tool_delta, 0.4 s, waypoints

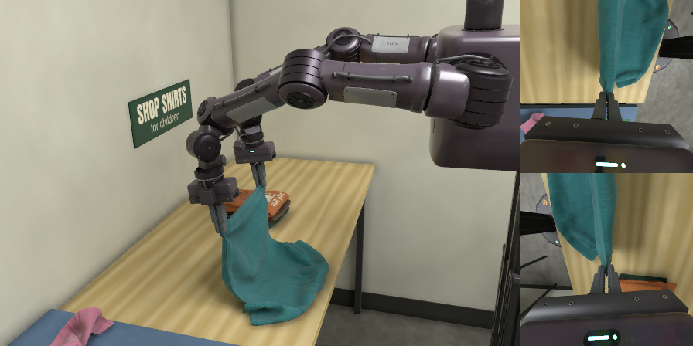R -17 539 1372, 15 99 -5, -94 15 31, 5. L -114 538 1089, 14 99 -5, 94 -14 -32, 3. Base. Camera 1539, -1 35 94, 100 4 0

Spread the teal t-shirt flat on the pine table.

R501512508499500500502 L501488508500500500497 B500500500
